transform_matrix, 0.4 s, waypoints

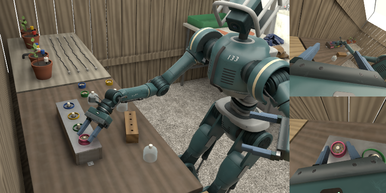R 726 -62 90, 74 37 -55, 45 -89 0, 54. L 368 434 359, 63 -78 -7, -72 -61 32, 110. Base. Camera 925 881 825, -39 -78 -50, -90 42 4
right matrix: 0.495 0.448 0.745 0.726 0.248 -0.894 0.373 -0.062 0.833 0.000 -0.554 0.090; gripper: 0.054
left matrix: 0.288 -0.724 0.626 0.368 0.148 -0.613 -0.776 0.434 0.946 0.316 -0.070 0.359; gripper: 0.110
base: 0.000 0.000 0.000

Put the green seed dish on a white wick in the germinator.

right matrix: 0.496 0.447 0.745 0.717 0.241 -0.894 0.377 -0.101 0.834 -0.007 -0.551 0.115
left matrix: 0.289 -0.724 0.626 0.368 0.148 -0.612 -0.777 0.434 0.946 0.317 -0.070 0.359
